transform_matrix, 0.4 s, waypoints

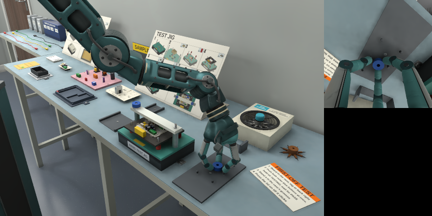R 564 32 26, 1 -1 -100, -73 68 -1, 30, tips 0 -25 153, 19 11 153, -19 11 153. Base. Camera 427 -644 567, -4 88 -46, 100 4 -1
matrix: -0.685 -0.729 0.009 0.564 -0.729 0.685 -0.006 0.032 -0.002 -0.011 -1.000 0.026; gripper: 0.030; thumb: 0.000 -0.025 0.153; index: 0.019 0.011 0.153; middle: -0.019 0.011 0.153
base: 0.000 0.000 0.000

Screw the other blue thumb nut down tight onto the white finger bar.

matrix: -0.678 -0.735 0.000 0.560 -0.735 0.678 0.001 0.034 -0.001 0.001 -1.000 0.049; gripper: 0.008; thumb: 0.000 0.000 0.139; index: -0.009 -0.006 0.133; middle: 0.009 -0.006 0.133
